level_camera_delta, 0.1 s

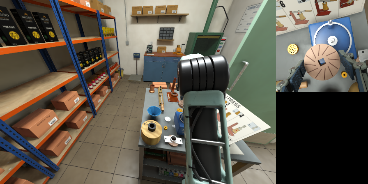R 341 440 521, 26 97 -2, -6 0 -100, 78. Base. Head 12 33. Camera 1467, 0 55 84, 100 0 0

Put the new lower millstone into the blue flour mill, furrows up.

R531512467499526500491 B500500500
